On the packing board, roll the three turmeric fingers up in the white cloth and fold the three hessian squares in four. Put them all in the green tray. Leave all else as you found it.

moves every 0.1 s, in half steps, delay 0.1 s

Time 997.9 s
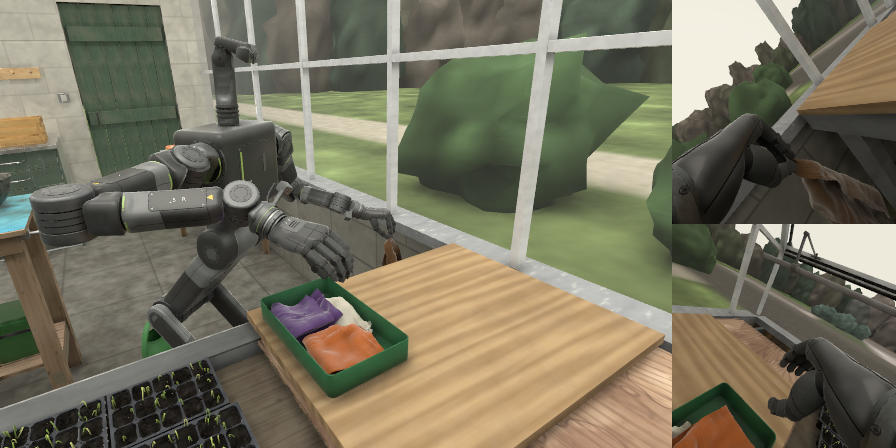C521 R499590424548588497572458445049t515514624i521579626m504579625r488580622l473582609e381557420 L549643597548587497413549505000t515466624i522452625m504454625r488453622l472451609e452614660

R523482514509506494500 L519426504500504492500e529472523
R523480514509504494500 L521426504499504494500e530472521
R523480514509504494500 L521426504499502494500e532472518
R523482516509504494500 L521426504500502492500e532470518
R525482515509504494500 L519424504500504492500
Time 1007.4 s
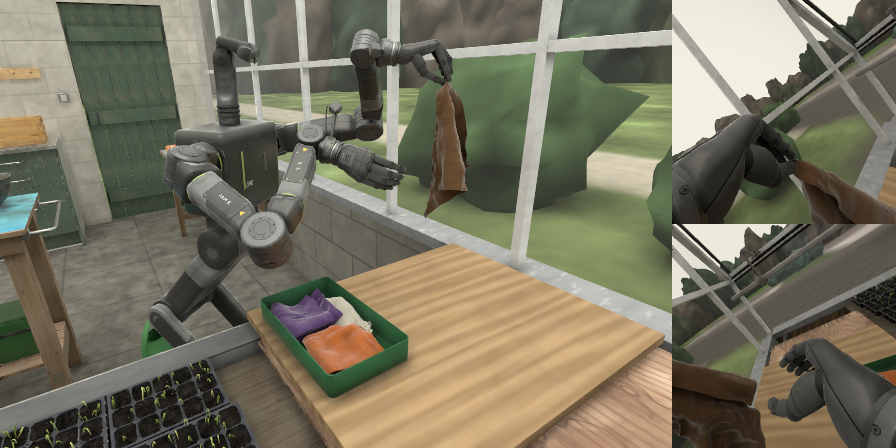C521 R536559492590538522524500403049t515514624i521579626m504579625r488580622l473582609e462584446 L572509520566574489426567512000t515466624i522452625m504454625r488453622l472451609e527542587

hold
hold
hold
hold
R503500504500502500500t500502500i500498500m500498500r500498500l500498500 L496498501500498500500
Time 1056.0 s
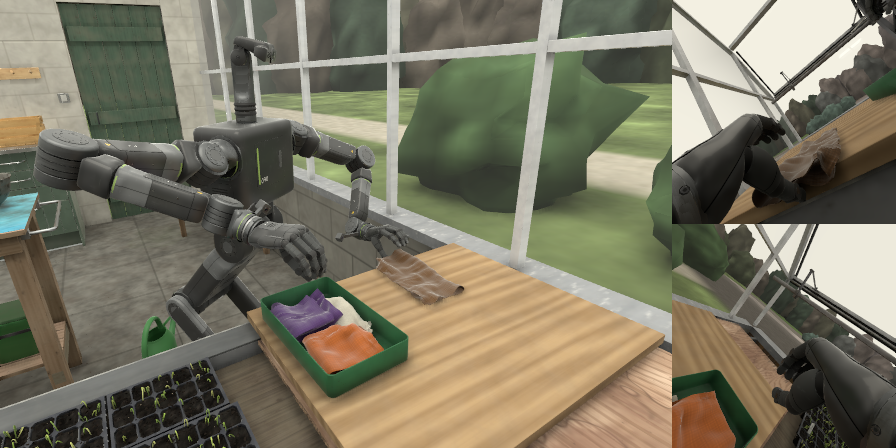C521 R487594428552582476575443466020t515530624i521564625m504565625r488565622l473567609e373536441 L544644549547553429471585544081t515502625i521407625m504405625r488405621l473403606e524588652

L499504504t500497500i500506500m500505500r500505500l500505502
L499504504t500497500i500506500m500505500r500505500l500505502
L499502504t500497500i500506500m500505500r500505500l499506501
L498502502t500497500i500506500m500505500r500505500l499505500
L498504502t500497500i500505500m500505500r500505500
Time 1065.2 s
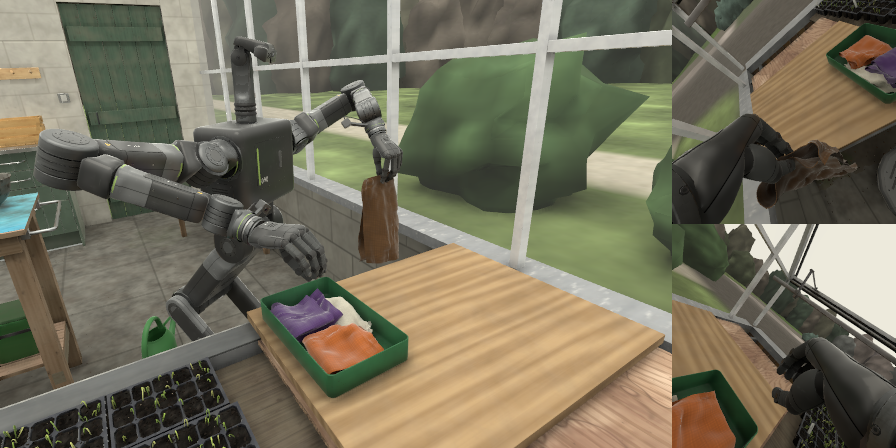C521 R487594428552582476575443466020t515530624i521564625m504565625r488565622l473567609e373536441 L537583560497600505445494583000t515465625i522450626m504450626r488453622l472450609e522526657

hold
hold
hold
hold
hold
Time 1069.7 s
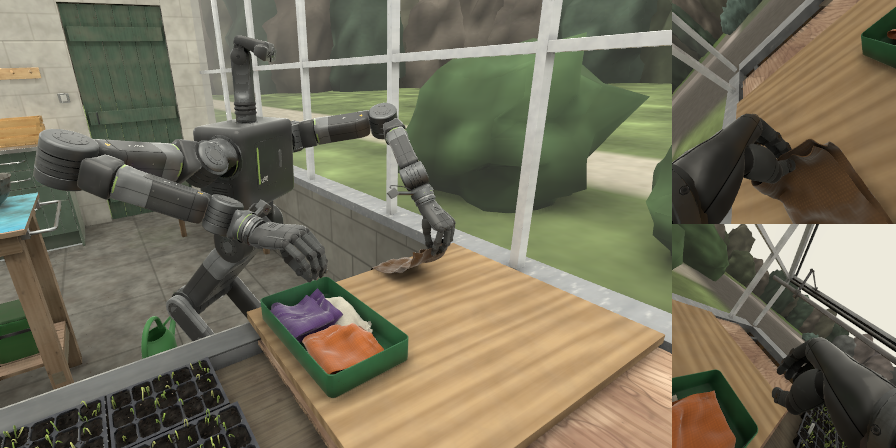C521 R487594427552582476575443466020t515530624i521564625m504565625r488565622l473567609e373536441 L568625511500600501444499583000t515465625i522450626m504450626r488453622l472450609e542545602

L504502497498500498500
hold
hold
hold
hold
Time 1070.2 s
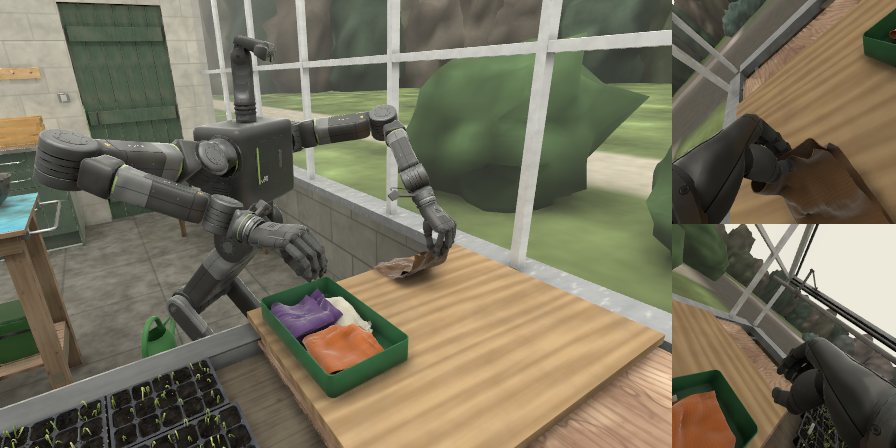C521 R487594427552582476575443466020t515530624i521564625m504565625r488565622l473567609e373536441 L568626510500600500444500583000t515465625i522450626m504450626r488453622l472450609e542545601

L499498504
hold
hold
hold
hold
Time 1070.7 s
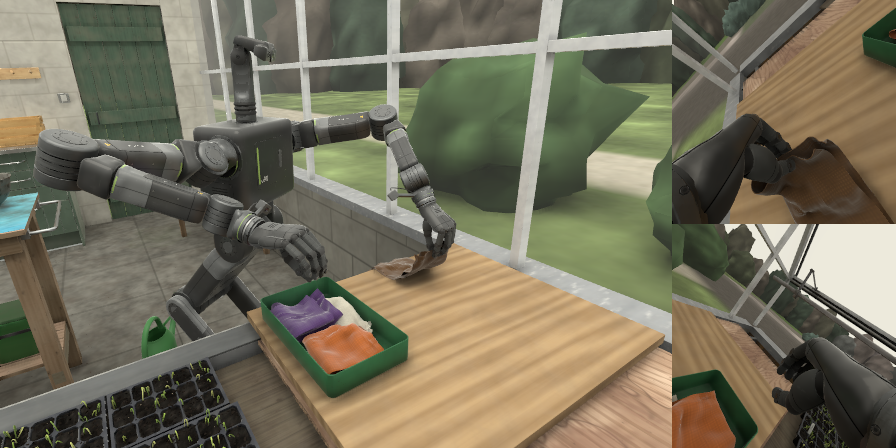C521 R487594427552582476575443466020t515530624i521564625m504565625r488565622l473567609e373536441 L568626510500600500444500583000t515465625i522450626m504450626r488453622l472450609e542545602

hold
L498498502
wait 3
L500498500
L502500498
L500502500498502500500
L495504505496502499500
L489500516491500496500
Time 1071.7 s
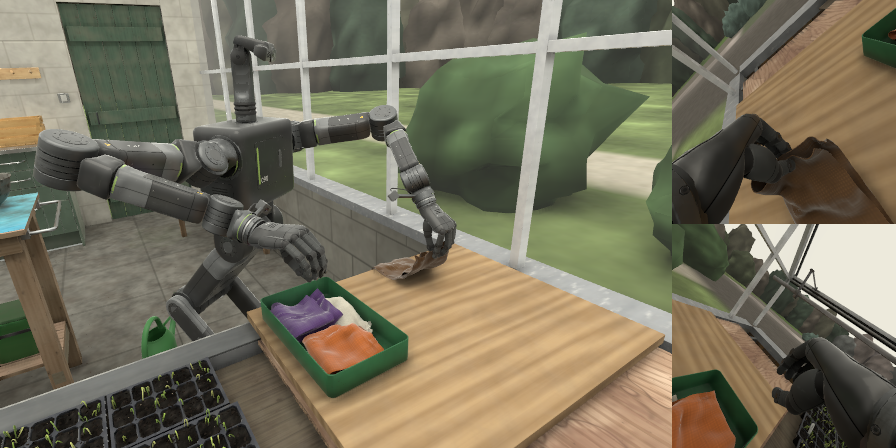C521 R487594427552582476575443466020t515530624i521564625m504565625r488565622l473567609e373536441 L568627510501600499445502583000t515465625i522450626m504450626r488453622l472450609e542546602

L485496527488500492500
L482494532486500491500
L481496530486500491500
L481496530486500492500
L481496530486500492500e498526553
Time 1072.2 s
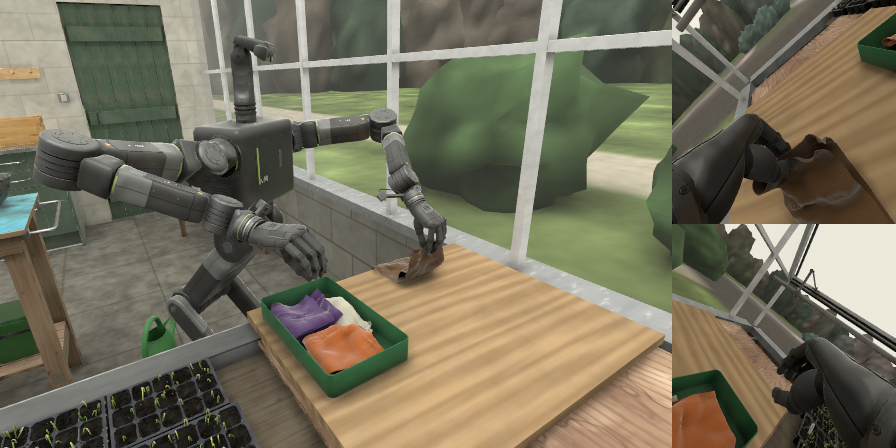C521 R487594428552582476575443466020t515530624i521564625m504565625r488565622l473567609e373536441 L564626517509599487445516582000t515465625i522450626m504450626r488453622l472450609e543551616

L483500530486500491500e496532552
L483504530486500491500
L483506530484500491500
L483508530484500491500
L485508529484500491500
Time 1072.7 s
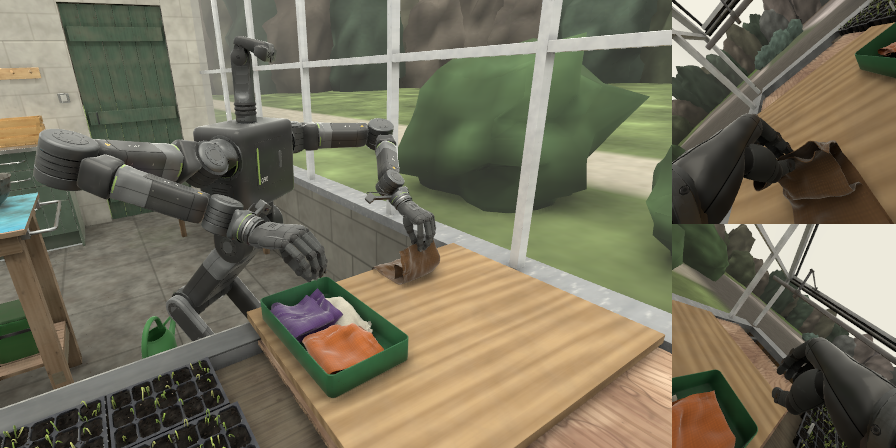C521 R487594427552582476575443466020t515530624i521564625m504565625r488565622l473567609e373536441 L559627524518595473447532579000t515464625i522450626m504450626r488453622l472450609e540562631

L485508527484500491500
L483508528486500489500
L483508530486500489500
L485508529484500491500
L485508529484500491500
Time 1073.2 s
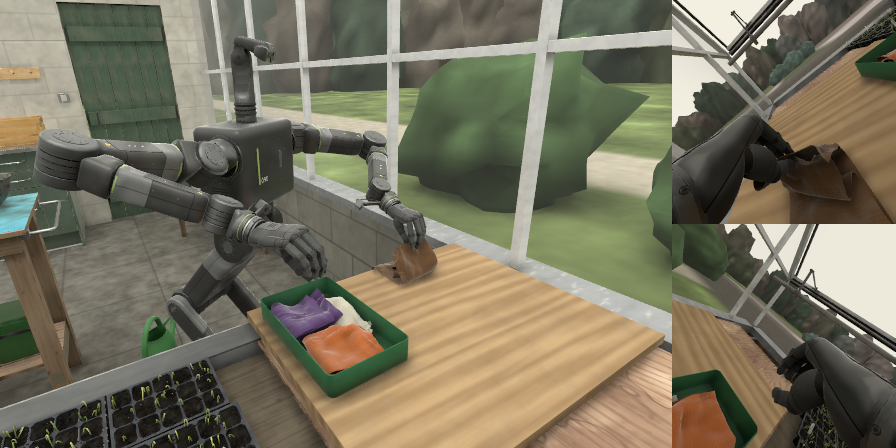C521 R487594428552582476575443466020t515530624i521564625m504565625r488565622l473567609e373536441 L555629531527588460451548573000t515464625i522450626m504450626r488453622l472450609e534574643

L483508528484500491500
L485510525486500491500e472530534
L486512523488500490500e475526527
L488514523488500492500
L490516520489500494500
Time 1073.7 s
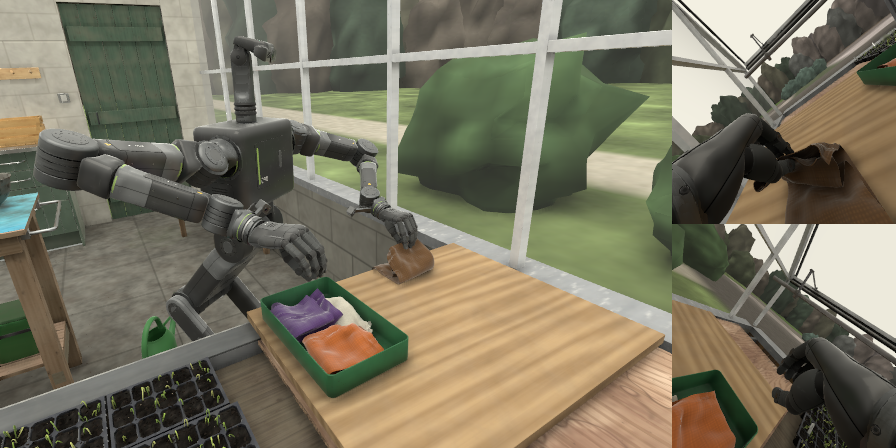C521 R487594428552582476575443466020t515530624i521564625m504565625r488565622l473567609e373536441 L551632537534579450456561566000t515464625i522449626m504450626r488453622l472450609e526583652

L490516520489500494500
L490516522488500492500
L488514521488500492500
L491512516491500496500
L494506509495500497500
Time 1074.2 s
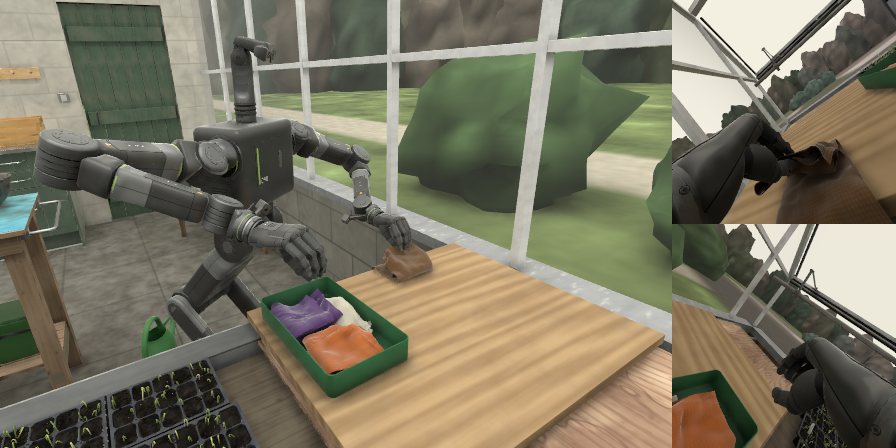C521 R487594428552582476575443466020t515530624i521564625m504565625r488565622l473567609e373536441 L548636542538572442460570560000t515464625i522449626m504450626r488453622l472450609e519589658

L497502505
L500500502
hold
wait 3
L504500497
hold
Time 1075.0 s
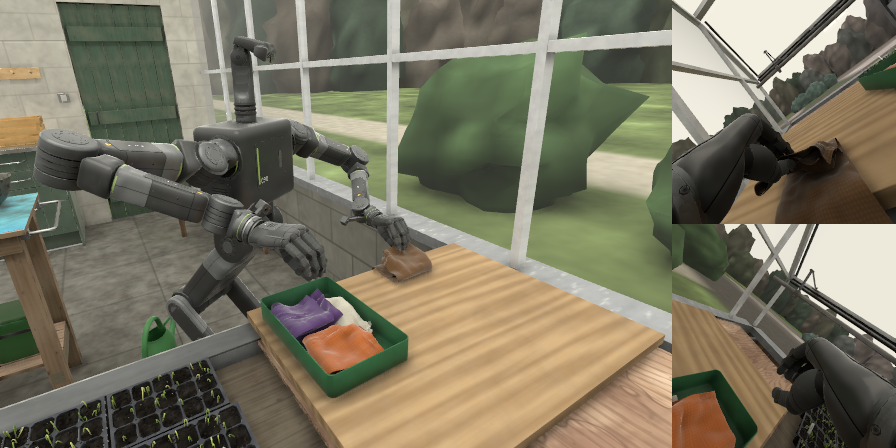C521 R487594428552582476575443466020t515530624i521564625m504565625r488565622l473567609e373536441 L548636543539571442460570559000t515464625i522449626m504450626r488453622l472450609e518589658

L502500500
hold
hold
R510498508500496500500t500504500i500495500m500495500r500495500l500495500 L500500502498500498500
R520496519500490502500 L499502504
R532496528501486504500i500495500m500495500r500495500l500495500 L497504507498500498500
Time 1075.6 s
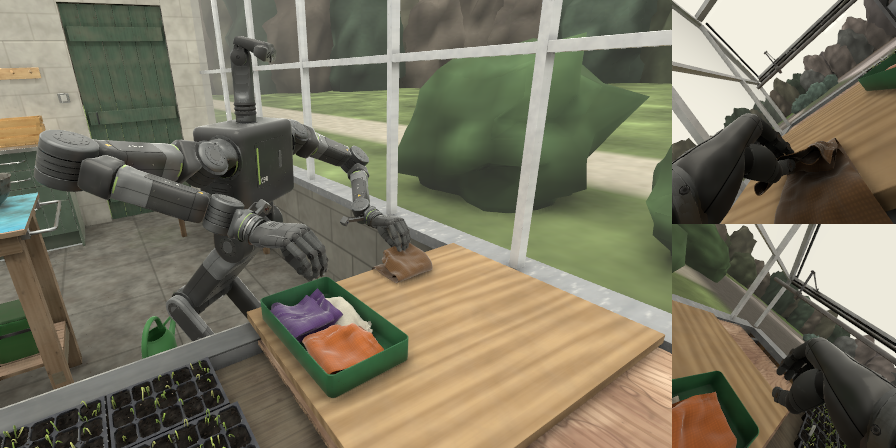C521 R489593430552582478576443469013t515532624i521561625m504561625r487561622l473563609e374537440 L548636543540570441461571559000t515464625i522449626m504450626r488453622l472450609e518590658

R539494533501484504500t500503500i500495500m500495500r500495500l500495500 L498504509496500499500
R544494538503480504500t500503500i500495500m500495500r500495500l500495500 L498506509496500499500
R542494539501480504500t500503500i500495500m500495500r500494500l500494500 L498506509495500497500
R542494539501480504500t500503500i500495500m500495500r500494500l500494500 L497504507
R544494538501480504500t500504500i500495500m500495500 L495504507498500498500
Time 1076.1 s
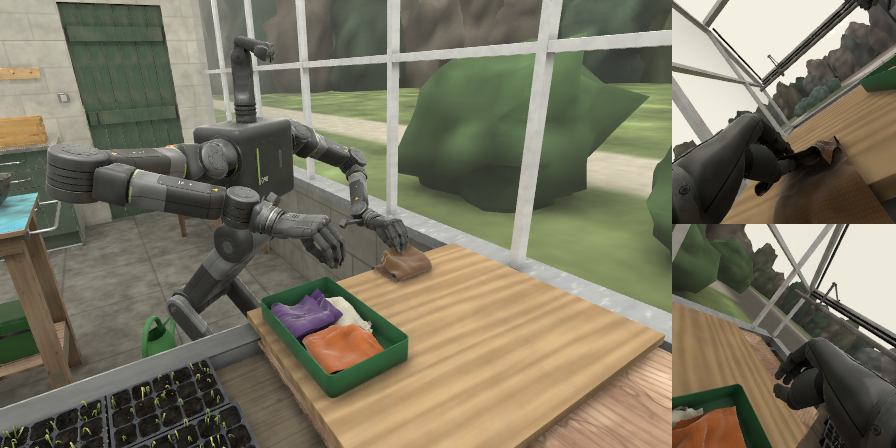C521 R500592440552585488583447482002t515537624i521554626m504553625r487553622l472555610e381544435 L547638545541567439462574556000t515464625i522449626m504450626r488453622l472450609e516591659

R539496535500482502500m500497500 L495504507496500499500
R532496530502484502500t500504501e517614491 L497504507495500497500
R530496531502484502500t500504500e524624497 L497502507
R536498540501480504500t500503499i500498499m500499500e544604497 L495502507498500498500
R539500545499478504500t501505498i499496499m500499500 L496504509496500499500
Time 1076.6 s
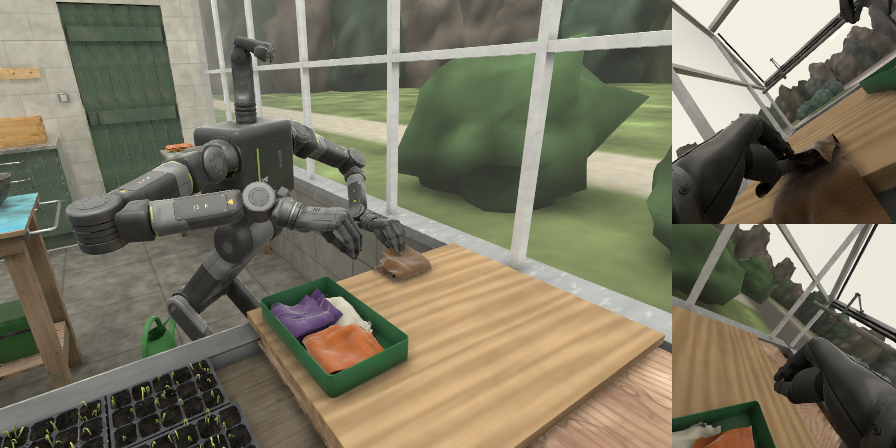C521 R509592449550586497586449495000t515541625i521551626m504550625r487551622l472553609e388571432 L545638546542565437464576554000t515464625i522449626m504450626r488453622l472450609e515592661

R538502548498478502500t500503499i499497499 L498506509496500499500
R534504546498478502500t500504499m500499499 L498504509498500498500
R532506547498476502500 L497502507498500498500
R530508547500476502500t501503499 L497502507498500498500
R527508546501478504500 L495502507498500498500
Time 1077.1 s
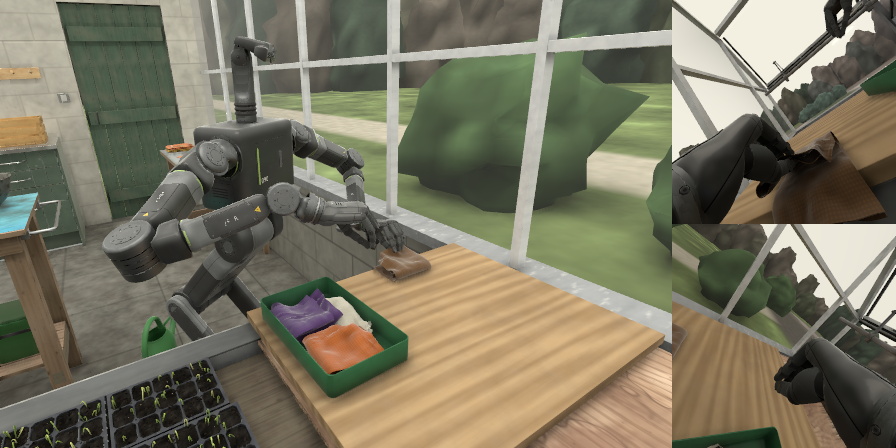C521 R518594463548588507586452514000t515541624i521551626m504550625r487551622l472553609e403583432 L545640548543562435465578551000t515464625i522449626m504450626r488453622l472450609e513592661

R528508548499478504500 L495502507498500498500
R528508550498478502500 L495504507498500498500
R528510548500478502500t501504499 L497504507498500498500
R525512546500478502500 L497502507497500496500
R526512548500478502500 L495502507
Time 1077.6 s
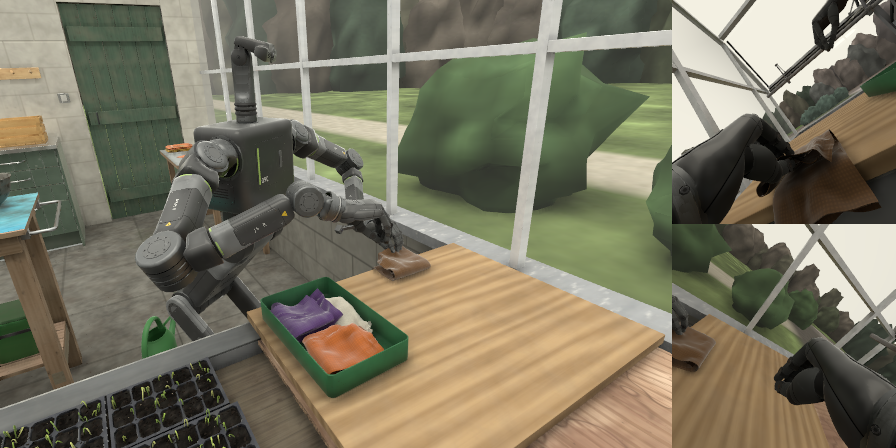C521 R526597476542589516583455533000t515541624i521551626m504550625r487551622l472553609e416589434 L544641550545560433467580550000t515464625i522449626m504450626r488453622l472450609e512593662

R526514548498478502500t501503499 L495502507498500498500
R524516548498478502500 L497502505
R523518546498480502500 L497502505498500498500
R523520546498480502500 L495502505
R521520545498480502500t501504499 L495502507
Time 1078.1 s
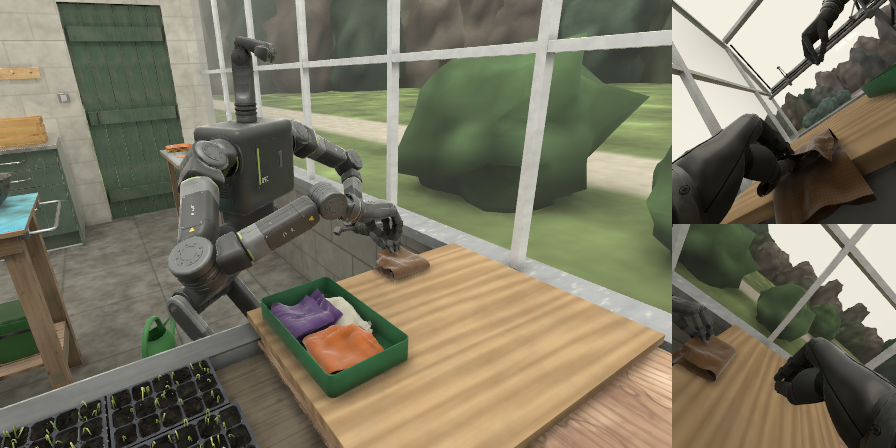C521 R532602490536590523576457549000t515541624i521551626m504550625r487551622l472553609e429594438 L543642552545558432468581548000t515464625i522449626m504450626r488453622l472450609e512593663

R519522545498480502500 L495500507498500500500
R519524545498480502500 L495500505
R519526545498480502500t501503499 L497502505498500498500
R519526545498480500500 L497502505
R519526545498480500500 L495502505
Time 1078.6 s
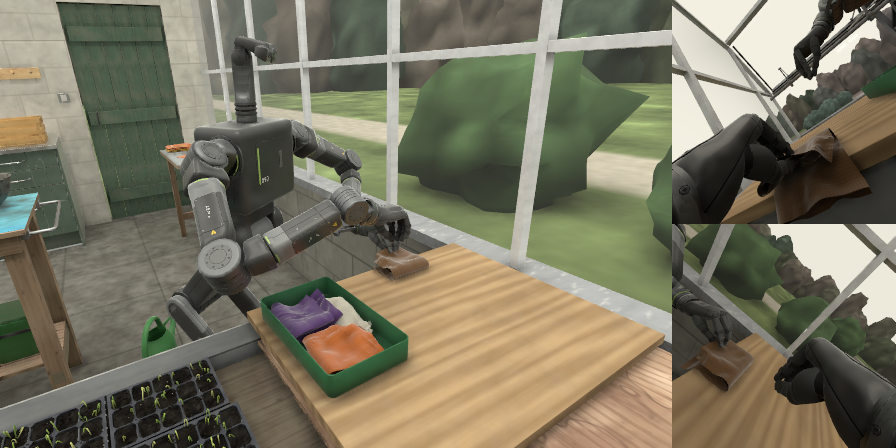C521 R537609502529592527566460564000t515541624i521551626m504550625r487551622l472553609e441598444 L542642553546557432468582547000t515464625i522449626m504450626r488453622l472450609e511593663

R519524545498480502500 L495500505
R519526545498480502500t501504499 L495500505500502498500
R519524545498480500500 L497502505498500498500
R516522540498482502500 L497502505
R511514526500488502500t501503499
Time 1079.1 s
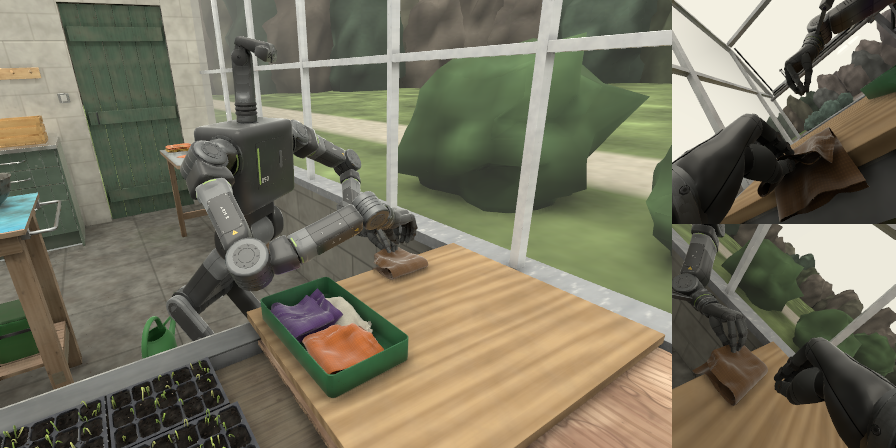C521 R543616515522593531553463576000t515541624i521551626m504550625r487551622l472553609e452601452 L541643555546556431468583546000t515464625i522449626m504450626r488453622l472450609e510593664

R505508515500492500500 L496500501
R501502506
hold
R498498498
hold
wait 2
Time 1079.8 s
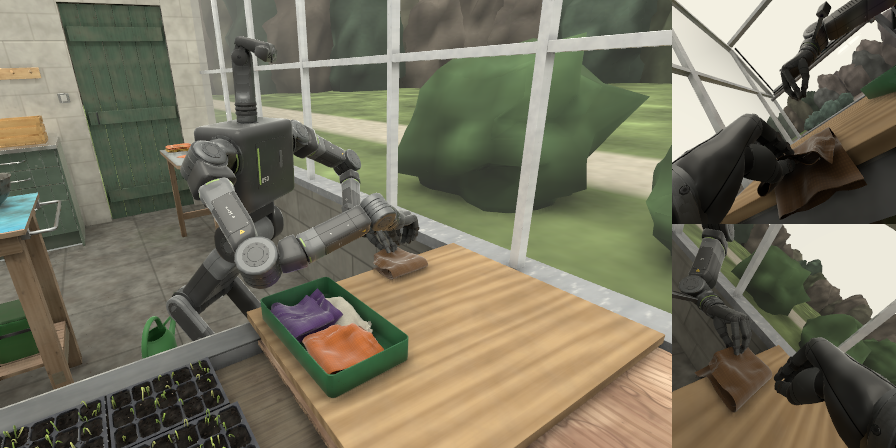C521 R543618517520593531551463578000t515541624i521551626m504550625r487551622l472553609e454601454 L541643555546556431468583546000t515464625i522449626m504450626r488453622l472450609e510593664

R495498497 L496496499
L495496497
R495498497
hold
hold
hold
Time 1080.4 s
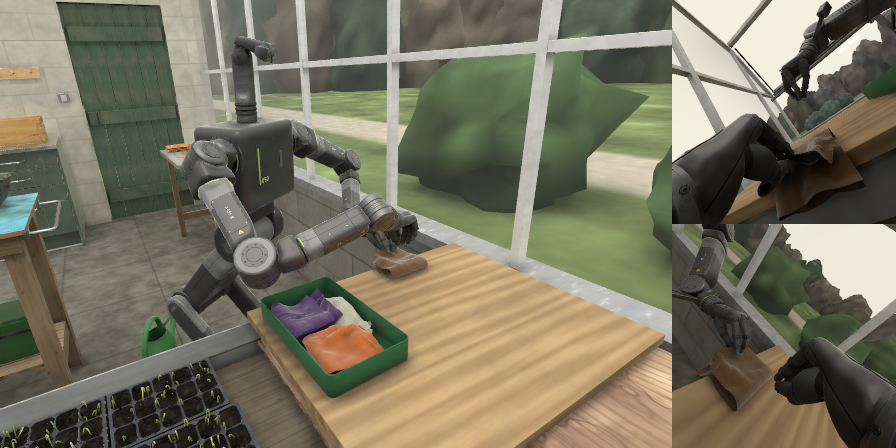C521 R543618517520593531551463578000t515541624i521551626m504550625r487551622l472553609e454601454 L540643555546556431468583546000t515464625i522449626m504450626r488453622l472450609e510593664

Re501482485
Re503462473
R500496498e504452469
Re505452473
Re503452475
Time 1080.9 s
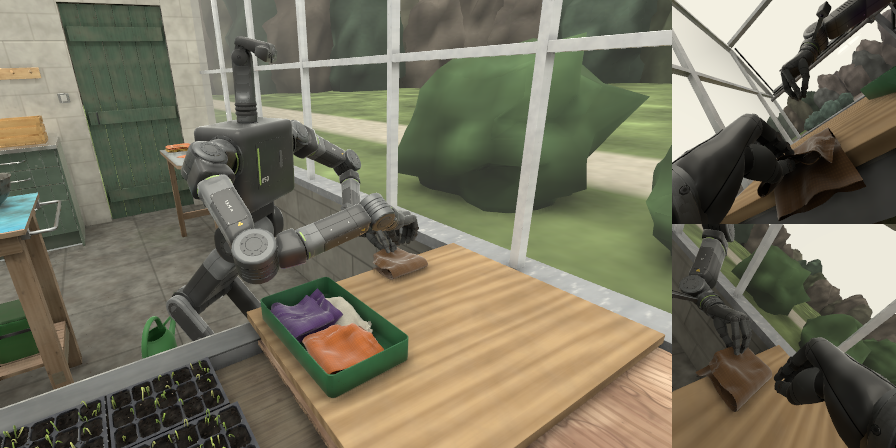C521 R543618517520593531551463578000t515541624i521551626m504550625r487551622l472553609e454592448 L540643555546556431468583546000t515464625i522449626m504450626r488453622l472450609e510593664

Re504450477
Re504456481
R498498498
hold
hold
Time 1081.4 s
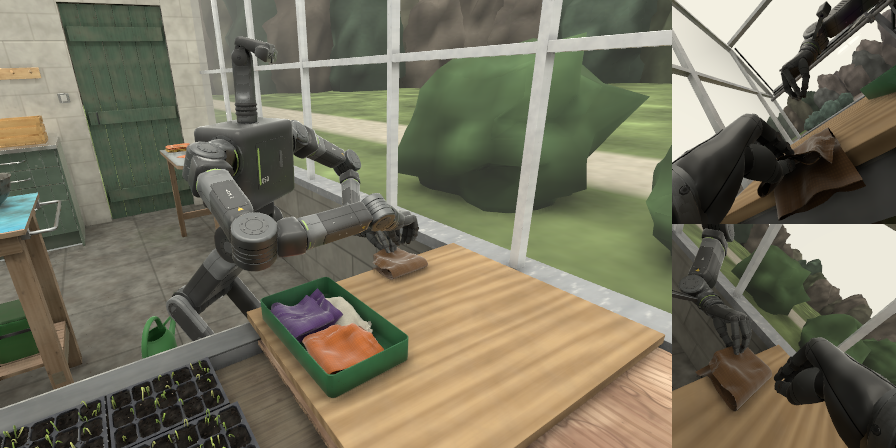C521 R543618517520593531551463578000t515541624i521551626m504550625r487551622l472553609e455584444 L540643555546556431468583546000t515464625i522449626m504450626r488453622l472450609e510593664

R498504502 L498498500
R500510508 L496500503
R499516515 L496502503
R499520516 L496502503500502498500
R499524516 L496502503
R500524518 L496502503
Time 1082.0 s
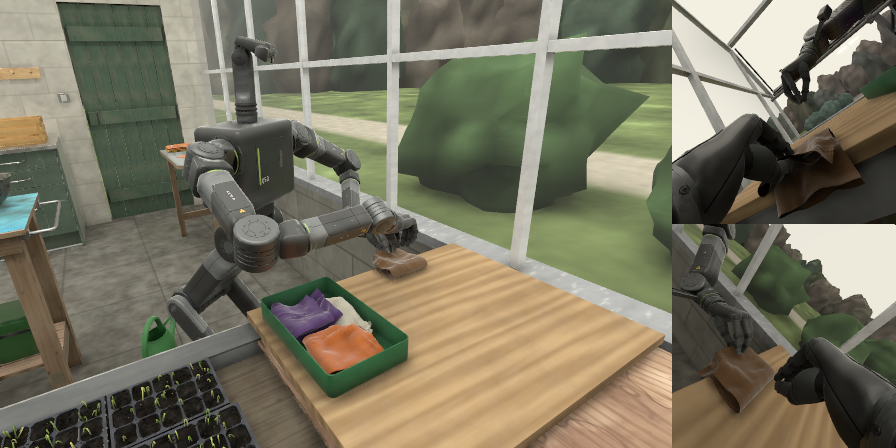C521 R543622520520593531551463578000t515541624i521551626m504550625r487551622l472553609e457587446 L540644555546555431470583546000t515464625i522449626m504450626r488453622l472450609e510593664

R500524518 L496502503
R499522516 L496502503
R498524519 L496502503
R498524519 L496500503
R499524516e508506509 L496500503
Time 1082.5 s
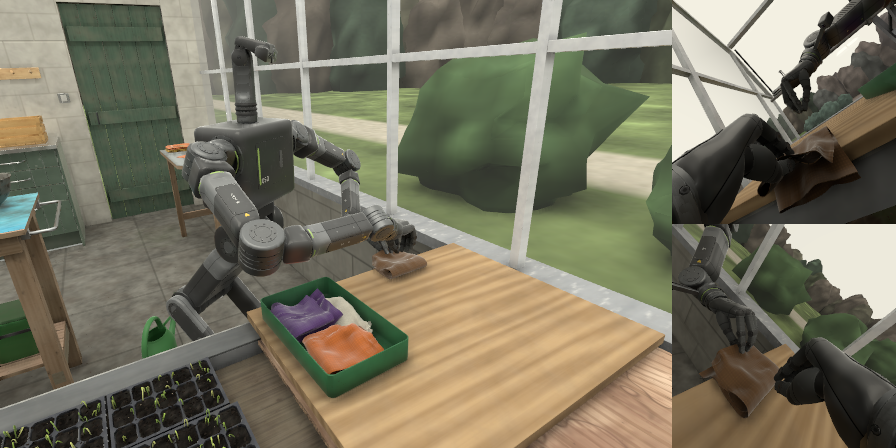C521 R543629525520593532550463578000t515541624i521551626m504550625r487551622l472553609e458590449 L539645556546555430470583546000t515464625i522449626m504450626r488453622l472450609e510593664

R499522516 L496502503498500498500
R500522518 L496502503
R500524518 L494502503
R500524518 L496502503
R499522516 L496502503
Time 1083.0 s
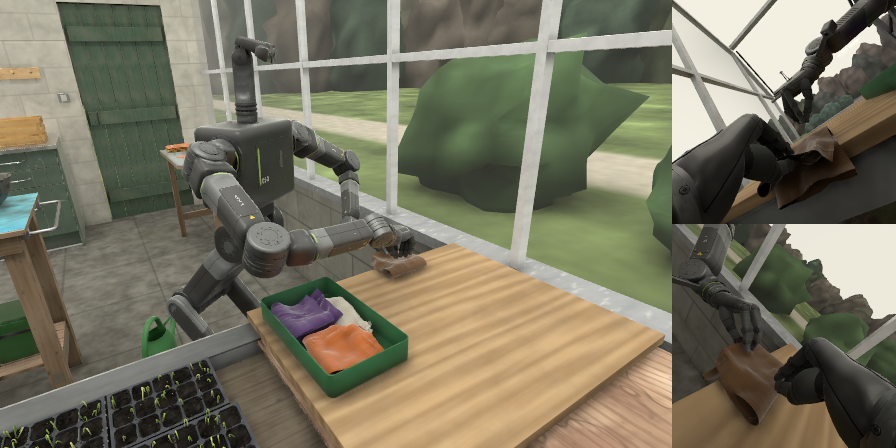C521 R544636530520593532551463578000t515541624i521551626m504549625r487551622l472553609e460593452 L539646557546554430470584545000t515464625i522449626m504450626r488453622l472450609e509594664

R498518513
R498512509 L496500503
hold
hold
L500498498
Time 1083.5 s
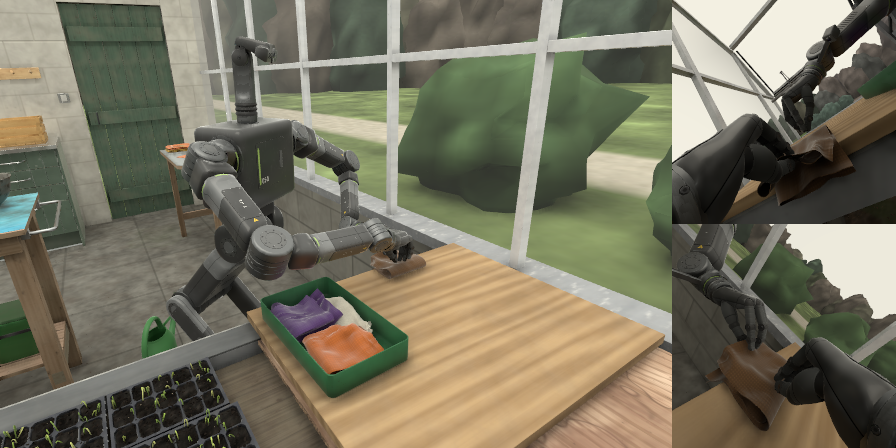C521 R544640533520593531550463578000t515541624i521551626m504549625r487551622l472553609e460595454 L538646558546554430470584545000t515464625i522449626m504450626r488453622l472450609e509594665

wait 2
R498502500
R498506502500502500500
R499510504
R497508505
R496508503 L498498498
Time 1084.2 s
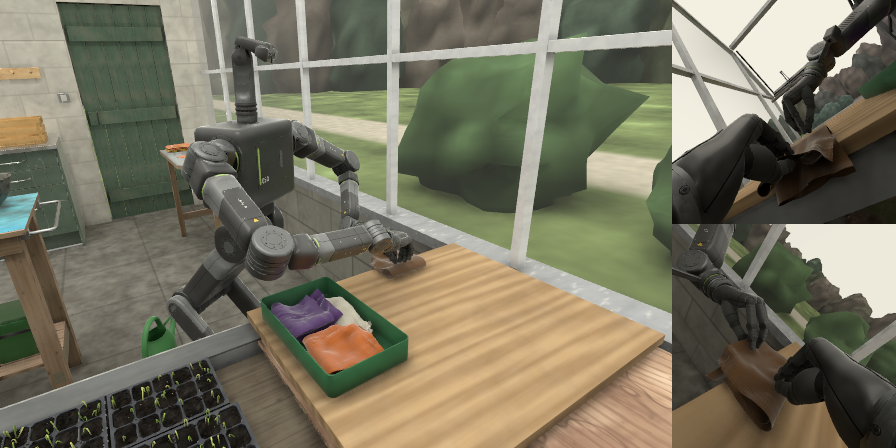C521 R544642534520593531551463577000t515541624i521551626m504550625r487551622l472553609e461596455 L538646558546554430470584545000t515464625i522449626m504450626r488453622l472450609e509594665

R496508503
R498510502i500494498m500498500r500496500l500498500
R499510504t501509497i500490497m501496499l500496500
R497508505t502516494i499488495m501495498
R496508503t502517493i498489495
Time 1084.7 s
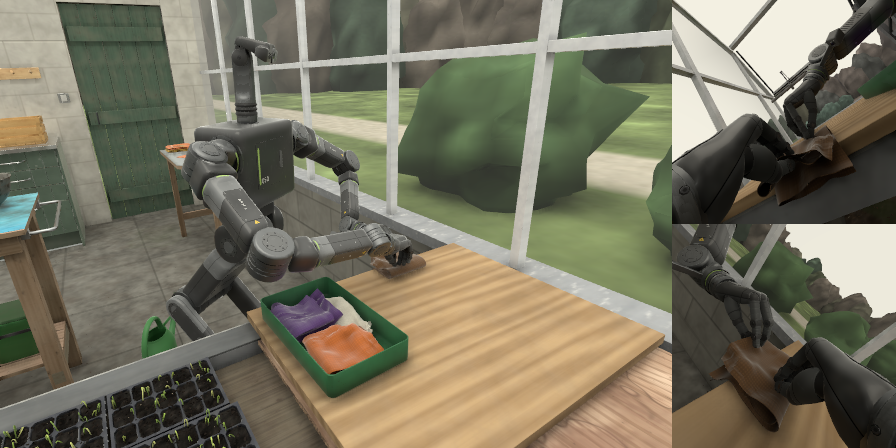C521 R543644535520593531551463577000t515541624i522548625m504548625r487547622l472550610e460598456 L538646558546554430470584545000t515464625i522449626m504450626r488453622l472450609e509594665

R498508500i498490496m500496498
R498508498
R498506498
R498506500
R500506500
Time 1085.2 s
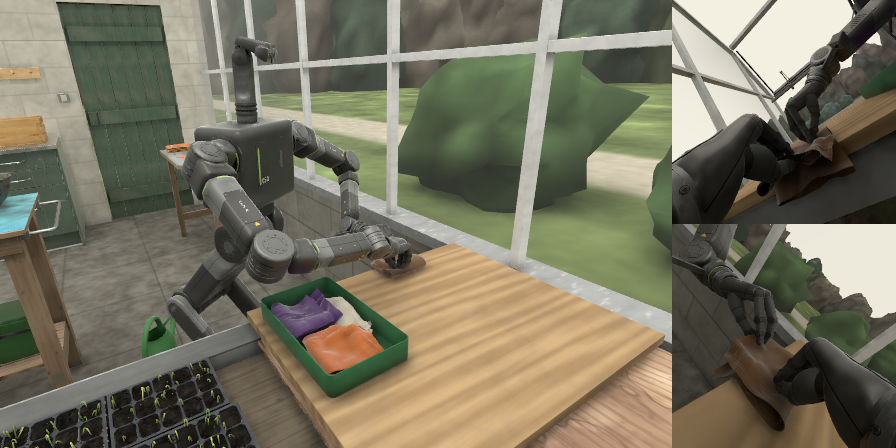C521 R543647535521593531551463577000t513542624i521548625m504548625r487547622l472549609e460599457 L538646558546554430470584545000t515464625i522449626m504450626r488453622l472450609e509594665

R498508498
R498508498
R498506498
R498506498
R500498498
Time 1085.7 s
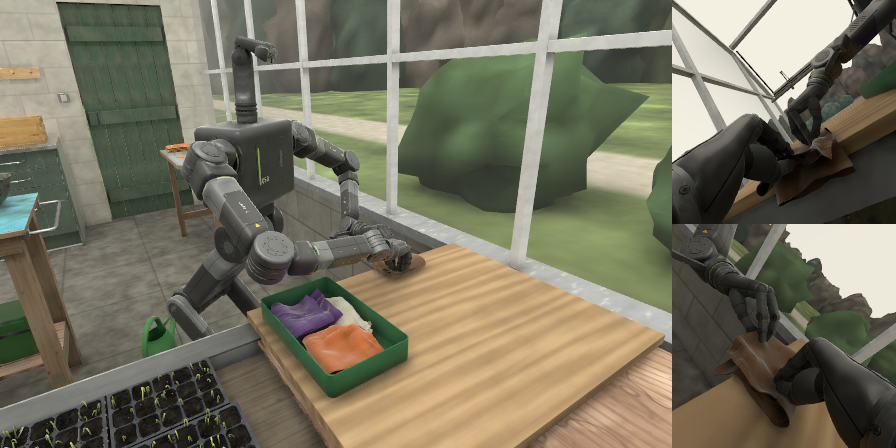C521 R543649536521593531551462577000t513542624i521548625m504548625r487547622l472549609e460600458 L538646558546554430470584545000t515464625i522449626m504450626r488453622l472450609e509594665

hold
hold
hold
R498498498
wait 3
R498500498
hold
hold
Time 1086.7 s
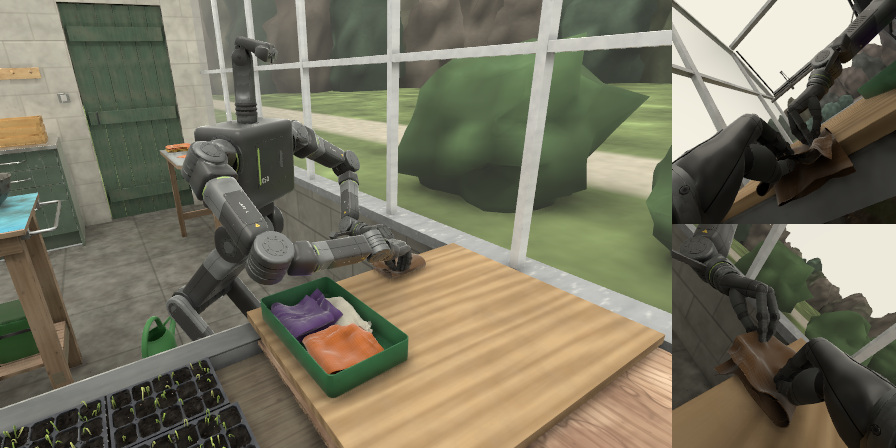C521 R543649536521593531551463577000t514542623i521548625m504548625r487547622l472549609e460600457 L538646558546554430470584545000t515464625i522449626m504450626r488453622l472450609e509594665

hold
R500502498
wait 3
L498498500t501485495i498508497m500503498r499496501l499498501
L496498503t500504500i500488502m499485502r498484503l496485503
L493498507t500529501i500470503m499463502r497459502l497465501
